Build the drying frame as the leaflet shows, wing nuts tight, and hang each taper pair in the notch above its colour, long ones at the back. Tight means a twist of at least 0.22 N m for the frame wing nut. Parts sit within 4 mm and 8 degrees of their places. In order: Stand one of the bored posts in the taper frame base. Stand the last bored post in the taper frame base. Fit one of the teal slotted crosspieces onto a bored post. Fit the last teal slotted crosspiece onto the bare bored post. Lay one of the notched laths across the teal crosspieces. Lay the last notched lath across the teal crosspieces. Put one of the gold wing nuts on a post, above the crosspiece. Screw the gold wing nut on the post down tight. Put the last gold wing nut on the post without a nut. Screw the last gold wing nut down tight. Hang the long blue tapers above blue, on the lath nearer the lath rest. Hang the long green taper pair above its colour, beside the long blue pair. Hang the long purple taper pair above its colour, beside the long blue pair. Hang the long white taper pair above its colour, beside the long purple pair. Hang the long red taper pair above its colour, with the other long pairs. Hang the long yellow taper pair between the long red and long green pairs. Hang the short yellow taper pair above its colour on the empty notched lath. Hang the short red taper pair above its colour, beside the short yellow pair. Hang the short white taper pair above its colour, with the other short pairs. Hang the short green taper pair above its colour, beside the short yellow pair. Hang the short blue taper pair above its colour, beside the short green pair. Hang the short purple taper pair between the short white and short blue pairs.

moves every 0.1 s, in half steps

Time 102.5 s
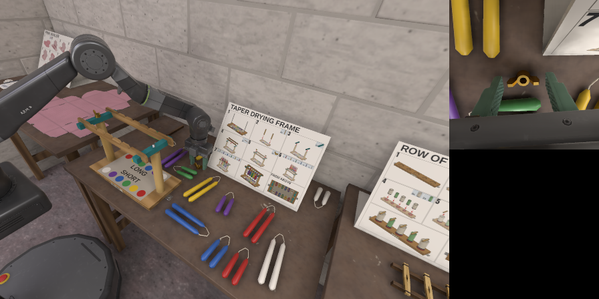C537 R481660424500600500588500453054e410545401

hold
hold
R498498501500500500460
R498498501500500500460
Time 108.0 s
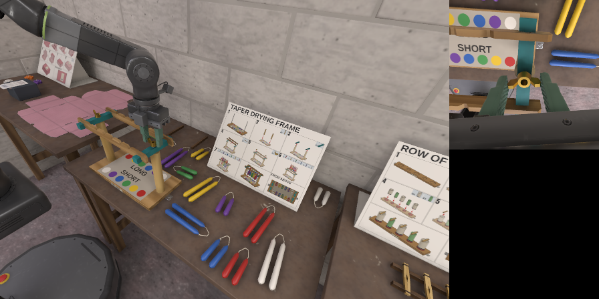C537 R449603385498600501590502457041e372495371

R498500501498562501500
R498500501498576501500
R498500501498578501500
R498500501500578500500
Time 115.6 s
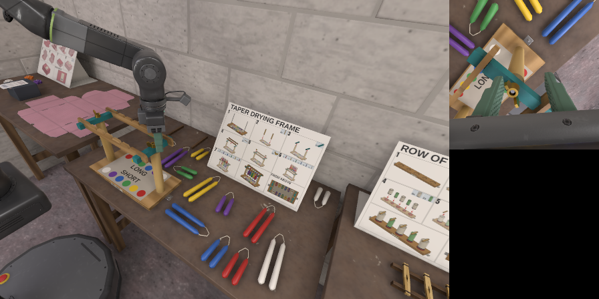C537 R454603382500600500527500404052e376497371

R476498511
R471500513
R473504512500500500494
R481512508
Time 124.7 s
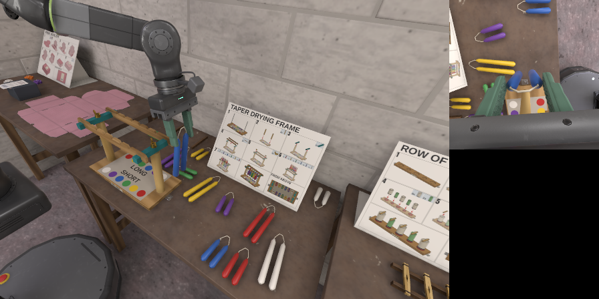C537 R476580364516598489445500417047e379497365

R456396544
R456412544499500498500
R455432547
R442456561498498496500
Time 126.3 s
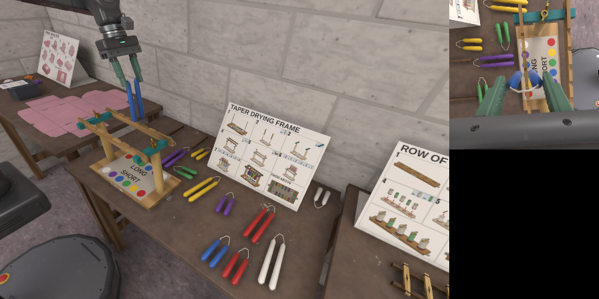C537 R430567414525596484446500416047e344486371

hold
R498512501498500496500
R496530502494500494500
R496556500495500496500
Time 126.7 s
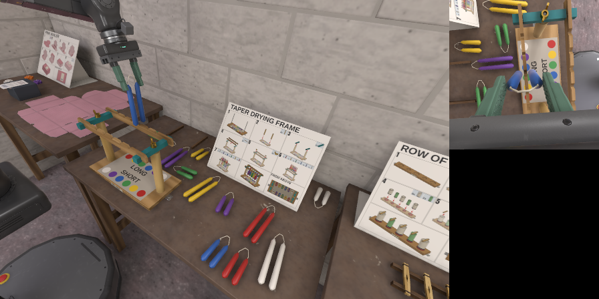C537 R429570414527595482446499416047e344486372

R497578499
R497594499
R499602498
R499604498
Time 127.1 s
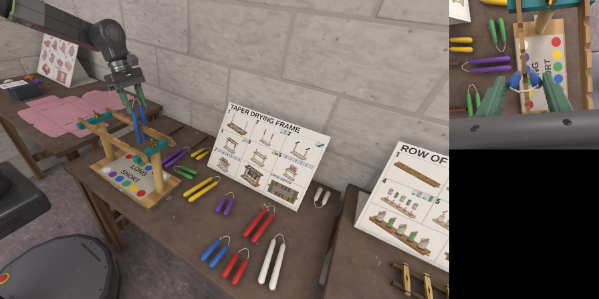C537 R429594414527594481446499416047e350489378

R497602499
R497590499
R497572499
R499548498
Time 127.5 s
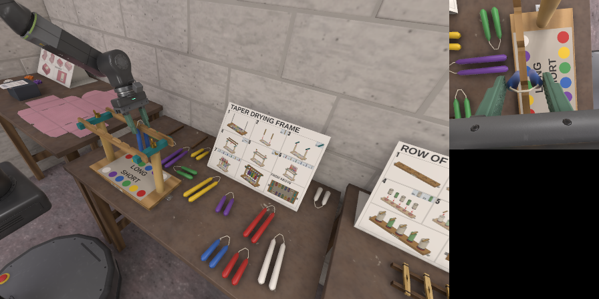C537 R429611414527594481446499416047e358494387

R497530499500500500509
R496514497
hold
hold
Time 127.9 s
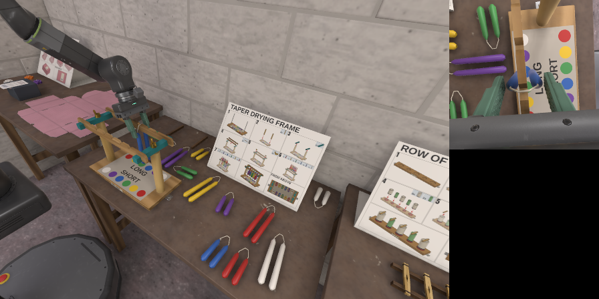C537 R429615414527594481446499416050e360495389

hold
hold
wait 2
R500476500
R500454500
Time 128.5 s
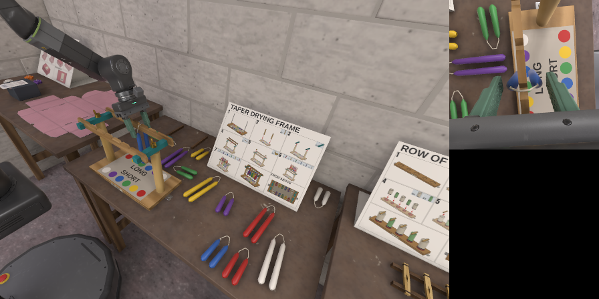C537 R430613414527594481446499416056e359494388

R498436505501500502500
R502428517504500507500
R510438544511500517500
R515458567517500527503
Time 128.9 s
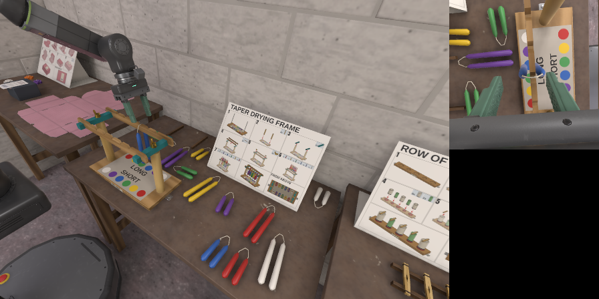C537 R431599419521597485446499416056e355492384

R517484575519500531500
R516508571521500530500
R515542565519500526500
R515570562515500524500
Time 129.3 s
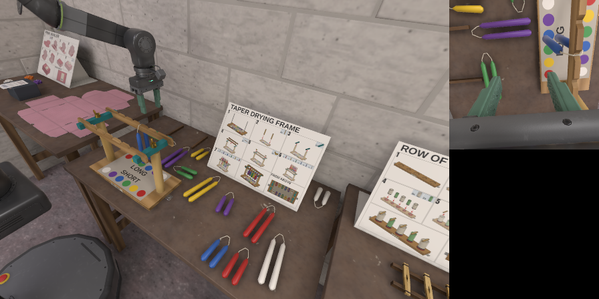C537 R434599433502600498446499416059e366498391

R516588564515500524500
R515594567517500523500
R515596567517500523500
R515596567517500523500
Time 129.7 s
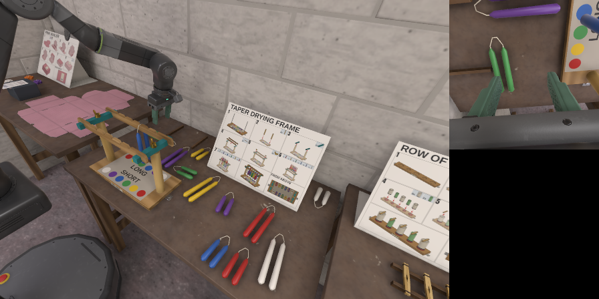C537 R438622450481598511447499415059e382514404

R516596568517500523500
R515594565516500521500
R506592549511502517500
R496586531507502510500
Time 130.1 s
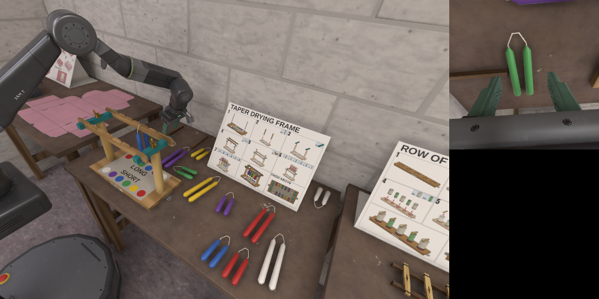C537 R442643464466592521447499415059e395535413

R492568518
R490546507503500501500
R494522501
R497506499
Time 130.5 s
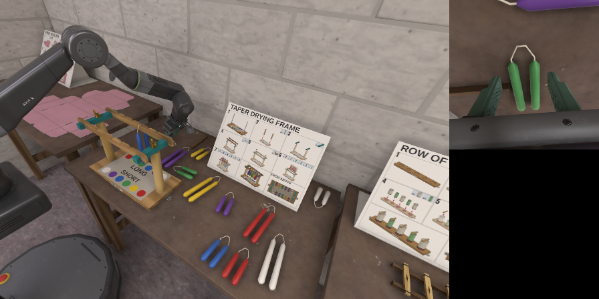C537 R441654466464590523446500416059e398543416

hold
hold
R496516500
R492534502
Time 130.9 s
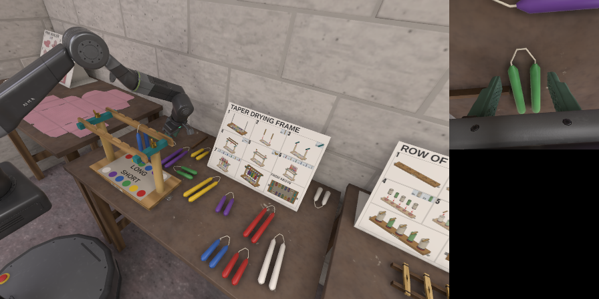C537 R440657466464590523446500416059e398543417

R492534502
R495524503
R496512502
R497502499
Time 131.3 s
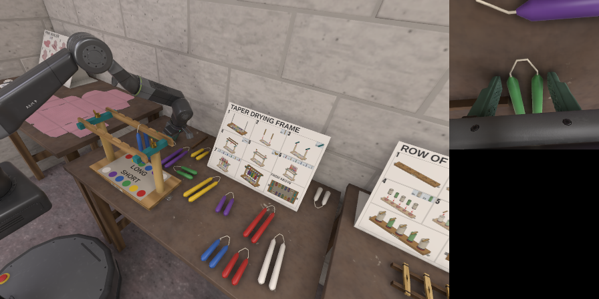C537 R439662467464590523446500416059e399547418

hold
R499498498499500498486
hold
R497498499500500500500
hold
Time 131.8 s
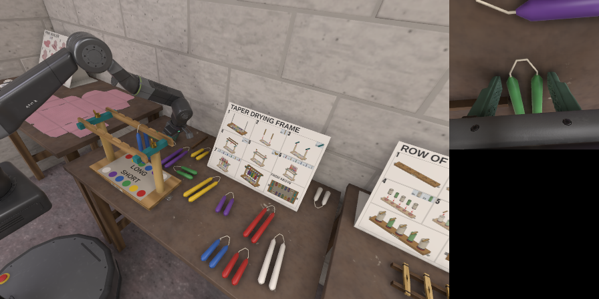C537 R439662467465591522446500416059e399547418

hold
hold
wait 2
R501482497493500488500
R504462495484500475500
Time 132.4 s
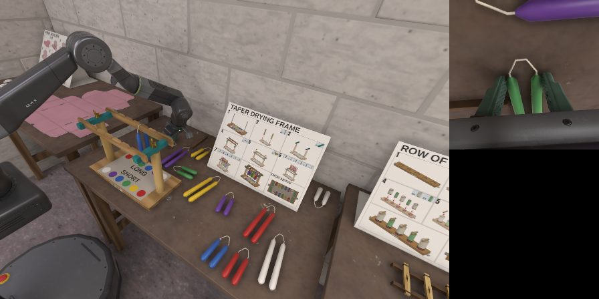C537 R440661467467592521446500416047e398545419

R506440494477500462500
R510428493471500454500
R510418493469500451500
R511414494470500453500
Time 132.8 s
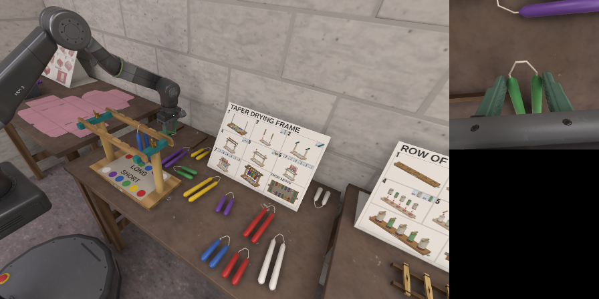C537 R442648465494600504446500416047e384530420

R506402494480500467500
R501392493491500484500
R492386481
R483386468496500497500
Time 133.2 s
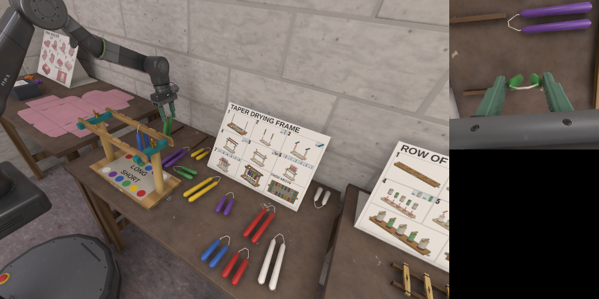C537 R442623463514599492446500416047e374518416

R478386455496500497500
R473390446498500496500
R470390441497500495500
R470390441
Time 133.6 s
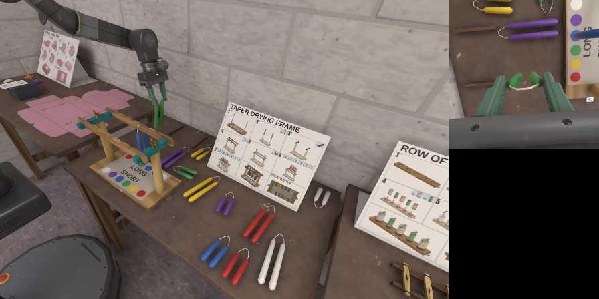C537 R437599452517598490446501416047e364503402

R471390443496500497500
R470392441495500496500
R468396436495500496500
R465406430497500495500
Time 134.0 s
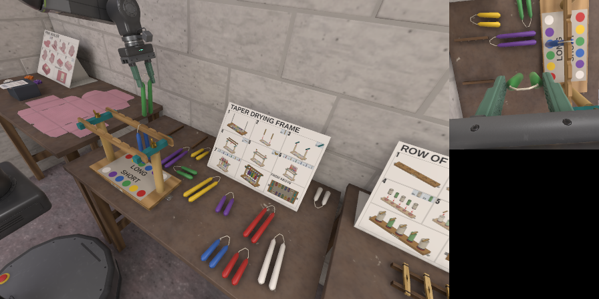C537 R430575439520597487447500415047e353492387

R462438421497500495500
R460470417494500494500
R466492432
R475502454496502497500
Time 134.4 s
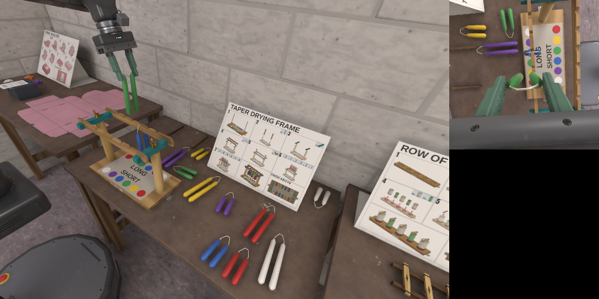C537 R422566422524596485447500415047e342486372

R489504476
hold
hold
hold
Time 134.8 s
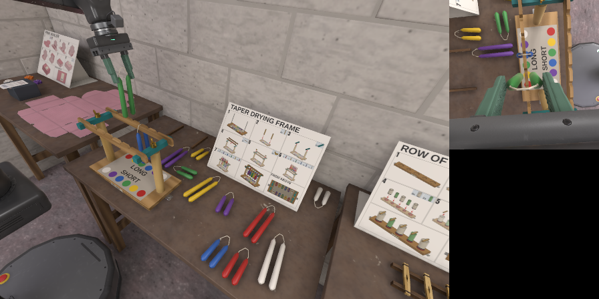C537 R421567419525596484446500416047e340485370

R496504500496500493500
R496514500492498486500
R496532500494498489500
R497552499
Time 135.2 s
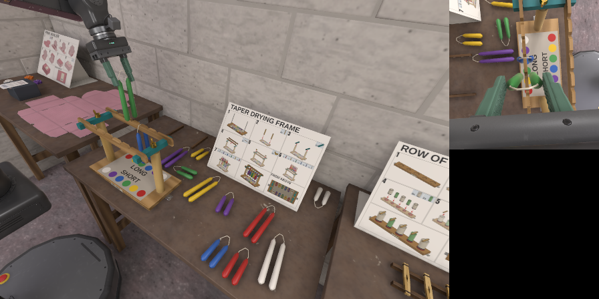C537 R420569420531593481447500415047e340485371

R500572500
R500586500
R499592498
R499592498
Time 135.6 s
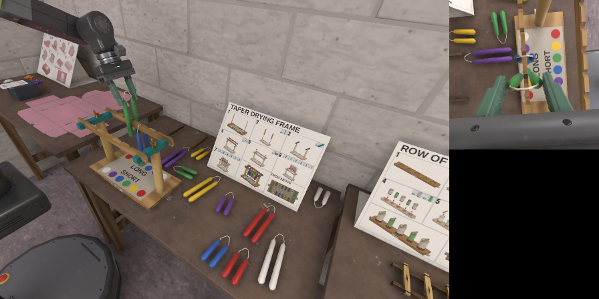C537 R421589420531593480447500415047e345487378

R499592498
R497590499
R497574499
R497558499
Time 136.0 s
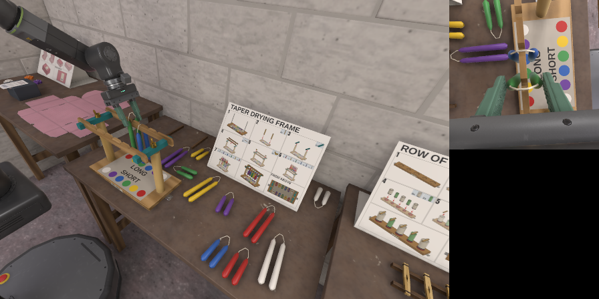C537 R421609420531593480447500415047e352492387

R498540496
R498524496500500500509
R499510498
hold
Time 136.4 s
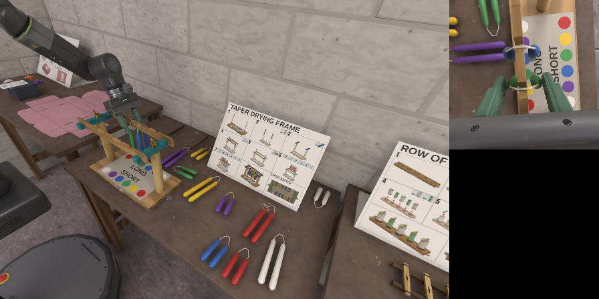C537 R420615420531593480447500416047e355494391

hold
hold
hold
hold
hold
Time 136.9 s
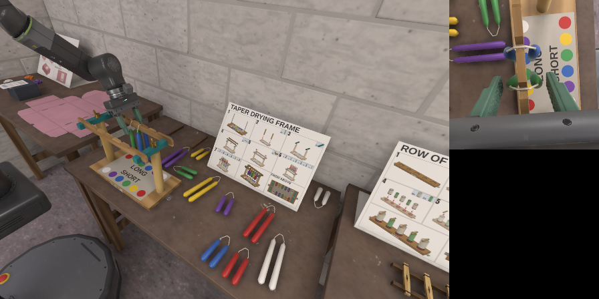C537 R421615420531593480447500415056e355494391

R497476499
R499452498
R501434502501496502500
R507430508502490504500
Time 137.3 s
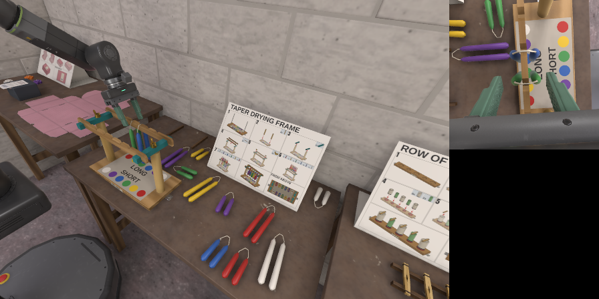C537 R421604420531593482449500414056e351491386

R519444519504476512500
R531466529506460520500
R539480538507450526500
R543484545508444527500
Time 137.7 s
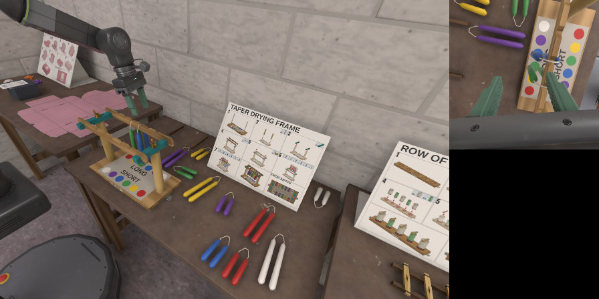C537 R428597428519598494478499402056e353491383

R548498547506444528500
R550518546502444529503
R550550546497446529500
R551576545495446528500
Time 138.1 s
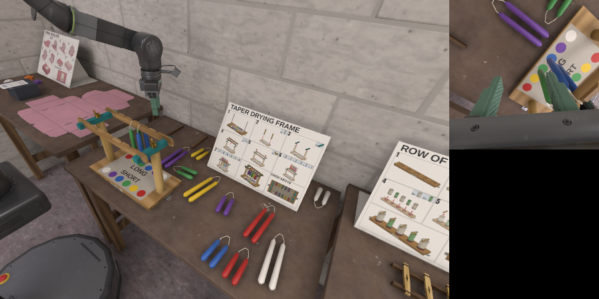C537 R440604438498600498520499402057e369500393

R552592542489446526500
R551594540486444524500
R552594538483442523500
R551594536481442524500
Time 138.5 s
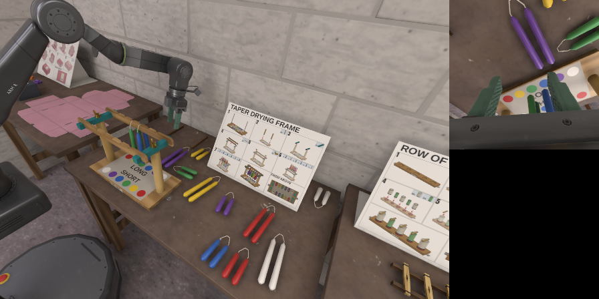C537 R452626447482597482561496421059e389526411

R551592536483444523500
R547588532485450519500
R530584518490464515500
R514580504493478508500
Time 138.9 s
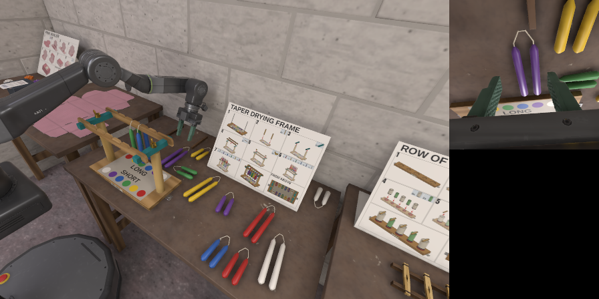C537 R460643452477591466582500443059e400560424

R502562495
R493544492
R495522496
hold
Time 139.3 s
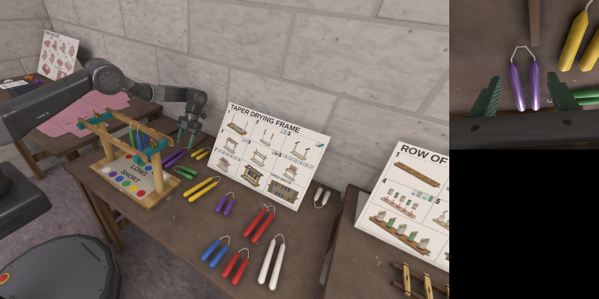C537 R460654451477591464585500447059e401567425

hold
hold
R497516495
R493534492
R493536492
